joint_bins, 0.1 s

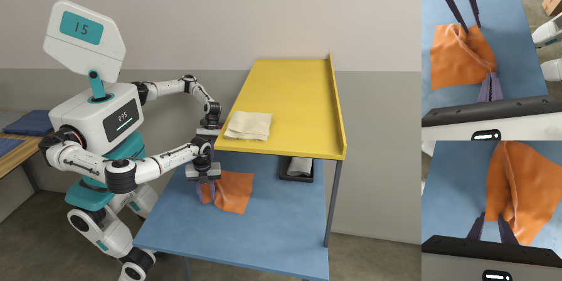R joints 90 14 -100 84 94 -76 -43, 467 -3 20, -3 8 -100, 93 38 0, 37. L joints 63 68 -73 117 97 -64 -41, 399 190 31, 5 -49 -87, -99 -11 1, 2. Torso joints 289. Base. Camera 887 -815 841, -36 77 -52, 92 37 -9

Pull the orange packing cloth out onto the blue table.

128 128 128 129 127 129 127 75 128 128 128 128 128 128 128 0 128 128 128 128
